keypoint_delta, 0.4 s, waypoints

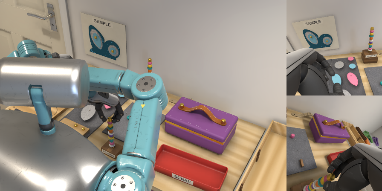R -125 853 974, 0 100 0, 100 0 6, 18, tips 15 30 124, 24 64 125, 6 63 125. L -268 806 1161, 49 87 -9, -19 0 -98, 10, tips 18 -29 106, 18 -65 108, 6 -44 74. Base. Camera 1026, 0 61 79, 100 0 0

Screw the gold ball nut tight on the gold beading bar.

R500500499513500473489499524t500500500i500500500m500500500 L500500500t500500500i500500501m500500500 B500500500
